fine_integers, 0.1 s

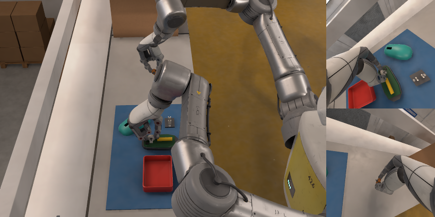R 496 -465 67, -18 14 -97, 77 -60 -23, 7, tips 16 35 134, 17 68 135, 7 48 70, -11 45 62. L 527 -189 36, -22 2 -97, -97 4 22, 7, tips 16 -34 134, 17 -67 135, 7 -48 69, -11 -45 62. Camera 549 620 891, -5 -73 -68, -100 8 -1
49565,-46484,6744,-26366,-12826,1558,681,1598,3488,13406,1690,6774,13518,706,4803,6986,-1054,4532,6220,52700,-18873,3626,20645,-21518,-2566,717,1588,-3415,13389,1707,-6678,13531,725,-4826,6934,-1069,-4532,6179

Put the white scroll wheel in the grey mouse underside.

49569,-46461,6753,-26366,-12826,1557,0,1597,4081,13202,1720,6246,13340,701,4804,6977,-1051,4494,6245,52743,-18894,3529,20641,-21518,-2560,435,1587,-3462,13341,1750,-6584,13486,718,-4773,7012,-1065,-4494,6255
